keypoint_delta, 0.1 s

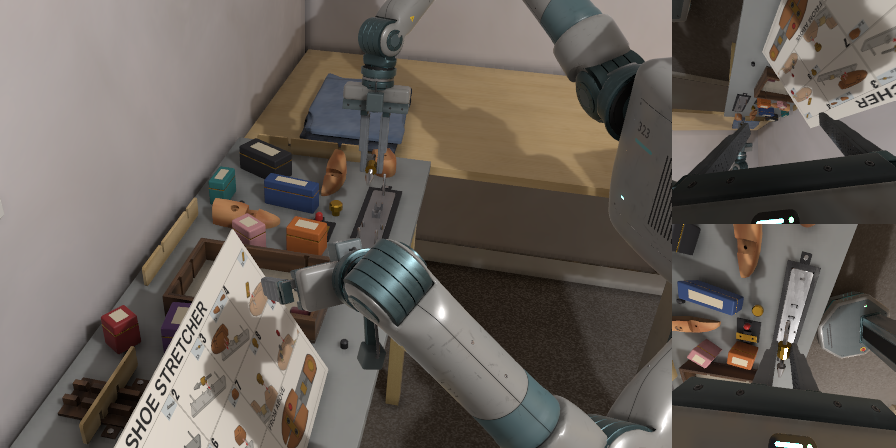R 89 760 1361, -3 98 -21, 99 0 -16, 22. L -11 620 809, -29 56 78, -93 2 -36, 128. Base. Camera 905, 1 55 83, 100 -2 0

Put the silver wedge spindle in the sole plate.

R500499499521501498478501505 L500500499500500500500500501 B500499471
